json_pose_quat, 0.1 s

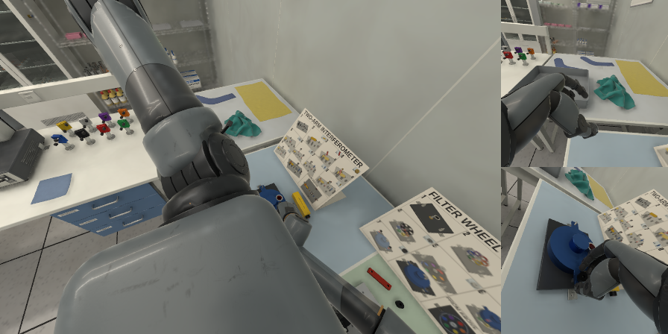R 306 252 59, 0 -1 -100, 49 87 -1, 26, tips 17 25 124, 25 68 125, 6 68 125, -13 40 65. L 217 645 225, 61 22 -76, 34 -94 -1, 37, tips 17 -9 124, 27 -83 125, 6 -44 75, -13 -40 66. Base. Head 66 53. Camera 80 66 760, 25 56 -79, 91 -41 0
{"right": {"position": [0.306, 0.252, 0.059], "rotation": [0.000, -0.252, -0.968, 0.004], "gripper": 0.026, "thumb": [0.017, 0.025, 0.124], "index": [0.025, 0.068, 0.125], "middle": [0.006, 0.068, 0.125], "ring": [-0.013, 0.040, 0.065]}, "left": {"position": [0.217, 0.645, 0.225], "rotation": [0.063, -0.925, -0.159, -0.338], "gripper": 0.037, "thumb": [0.017, -0.009, 0.124], "index": [0.027, -0.083, 0.125], "middle": [0.006, -0.044, 0.075], "ring": [-0.013, -0.040, 0.066]}, "base": [0.000, 0.000, 0.000], "head": [1.150, 0.918]}

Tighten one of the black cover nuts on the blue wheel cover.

{"right": {"rotation": [0.003, -0.041, -0.999, -0.001], "gripper": 0.025, "thumb": [0.017, 0.026, 0.124], "ring": [-0.013, 0.041, 0.067]}, "left": {"position": [0.217, 0.646, 0.225], "gripper": 0.038, "thumb": [0.017, -0.010, 0.124], "ring": [-0.013, -0.041, 0.066]}}
